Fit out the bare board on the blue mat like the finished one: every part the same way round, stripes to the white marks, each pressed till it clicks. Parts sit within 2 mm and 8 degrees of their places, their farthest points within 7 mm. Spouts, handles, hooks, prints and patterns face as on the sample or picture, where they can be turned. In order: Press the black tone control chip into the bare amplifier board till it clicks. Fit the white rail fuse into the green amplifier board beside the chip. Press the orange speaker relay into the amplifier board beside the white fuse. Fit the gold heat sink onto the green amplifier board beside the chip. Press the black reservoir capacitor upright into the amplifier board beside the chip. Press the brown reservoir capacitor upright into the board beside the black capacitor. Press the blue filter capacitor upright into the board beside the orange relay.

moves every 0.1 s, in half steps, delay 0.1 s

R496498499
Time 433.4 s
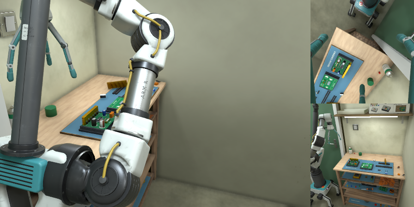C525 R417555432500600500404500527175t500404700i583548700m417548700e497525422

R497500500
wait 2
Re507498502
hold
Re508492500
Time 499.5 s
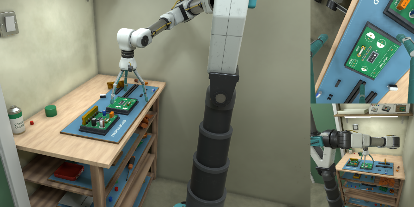C525 R469619536499600500404499527175t500403700i583548700m416548700e539520589

R512496541507462507500t500512500i491494500m511494500
R520496567513440510500t500511500i491494500e559474521
R524498582517428512500t500511499i491495499m509495499e572472522
R524498585520422512500t500511499i491495499m509495499e575474520
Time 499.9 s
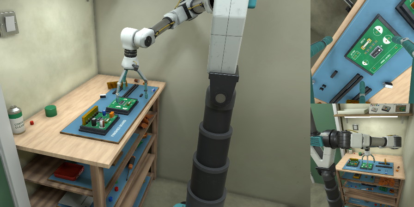C525 R470619544495600504400495504156t500416700i573542700m427542700e543518591

R524498585521422510500t500511500i491495500m509494500e580478517
R524498585524422510500t500513500i490494500m510494500e579480513
R526498584527424507500t500513500i489494500m511494500e573478510
R526498584528424506500t500512500i490494500m510494500
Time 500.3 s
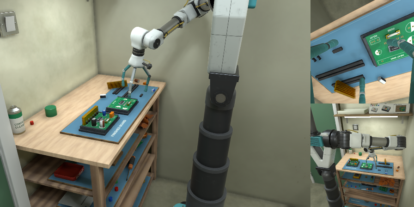C525 R473619560485598512410491458126t500432699i561535700m440535700e556514594

R523498584530424505500t500513500i490494500m510494500
R526500584530426502500t500513500i489494500m511494500
R526500584533426502500t500512500i490494500m510494500
R524498585535426499500t500512500i490494500m510494500
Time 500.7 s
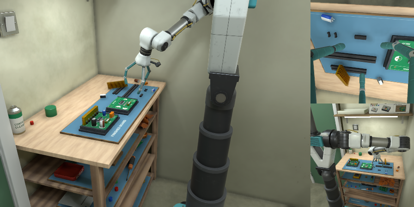C525 R477619575475595519437499422094t500449699i547527699m453527699e568511595

R524498585537428498500t500512500i490494500m510494500
R523498584538428496500t500512500i490494500m510494500
R526500584540430495500t500512500i489494500m510494500
R524500585543430495500t500512500i489494500m510494500
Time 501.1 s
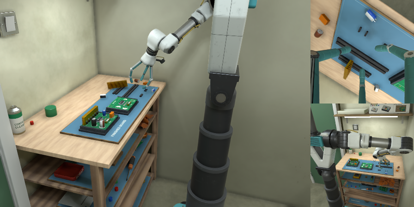C525 R480619591466590526476519405065t500464699i535520700m465520699e579508595

R524502585544432494500t500511500i489494500m510494500
R524506585545434492500t500505500i491495500m510495500
R524510585547434491500t500503500i495497500m504498500
R526516584547436488500
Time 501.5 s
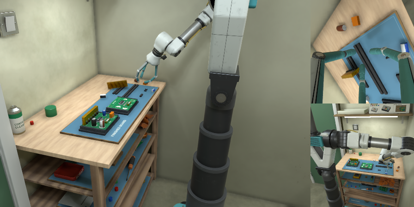C525 R483620607457584533515543411038t500476699i522513700m478513699e586506594

R524518585550438488500t500507499i493496498m506496498
R523526581550440488500t500500501i499499500m502499500
R521540577547446488500t500498500
R517540558537458489500
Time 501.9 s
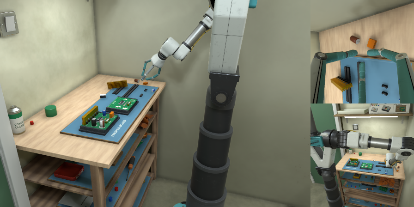C525 R486624622449576540547563439030t500479700i518510699m481511699e589505593

R512526533521474493500t500499500
R505508511
hold
hold
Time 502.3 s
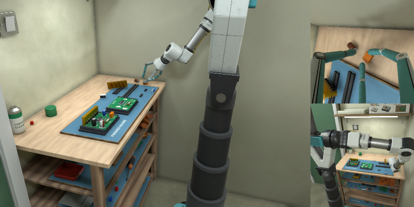C525 R488628629446573541558568455034t500477700i520511699m480512699e587507593

hold
hold
hold
R499494499
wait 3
R499500496
R499506496500502500500
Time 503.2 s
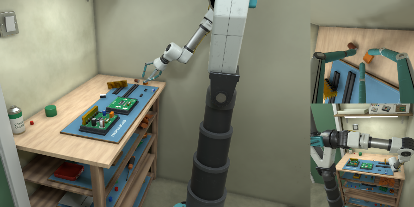C525 R487628629446573541558568455034t500477700i520511699m480512699e587507593

R500514497
R500518497
R501516496
R501512496
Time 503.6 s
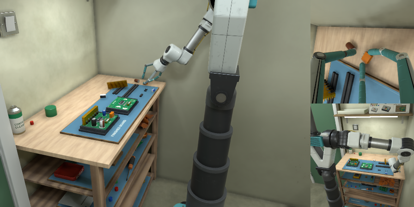C525 R487631629446573542558568455034t500477700i520511699m480512699e585509594

hold
R500500497
Ri500501500
hold
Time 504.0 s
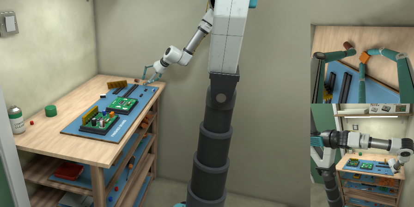C525 R487633629446573542558568455033t500477700i520510699m480511699e584509594

Ri500502501
Rm499502501
Rt500505500i496499501m504499501
Ri495499500
Rt500505500i495498500m505498500
Rt500505500i499500500m501501500
Rt500505500
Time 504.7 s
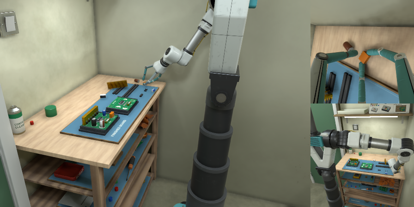C525 R487633629446573542558568455026t500482700i518509700m482509700e584510594

Rt500505500
Rt500505500
Rt500505500
Rt500505500
